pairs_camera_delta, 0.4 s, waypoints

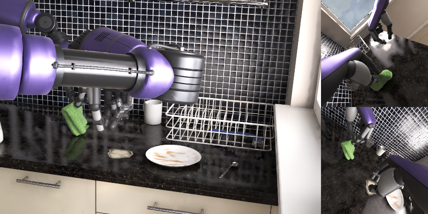R -200 64 1583, -4 96 27, 43 -23 87, 24, tips 26 56 217, 41 107 219, 11 107 219, -17 70 116, -38 69 104. L -342 -26 1811, -3 96 27, -94 -13 32, 0, tips 27 -66 218, 42 -91 219, 10 -92 220, -18 -75 98, -39 -73 89. Camera 614, 4 -96 -27

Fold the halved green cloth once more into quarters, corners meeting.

R: position x=+0 y=+0 z=+0 grip=+1 thumb thumb_x=+0 thumb_y=+0 thumb_z=+0 index index_x=+0 index_y=+1 index_z=+0 middle middle_x=+0 middle_y=+0 middle_z=+0 ring ring_x=+0 ring_y=+0 ring_z=+0 little little_x=+1 little_y=-1 little_z=+0 | L: position x=+0 y=-1 z=+0 rotation rx=-0.9 ry=-0.7 rz=+0.3 thumb thumb_x=+2 thumb_y=-25 thumb_z=-8 index index_x=-3 index_y=+10 index_z=-4 middle middle_x=-1 middle_y=+12 middle_z=-6 ring ring_x=+0 ring_y=-1 ring_z=-1 little little_x=+1 little_y=+1 little_z=+1
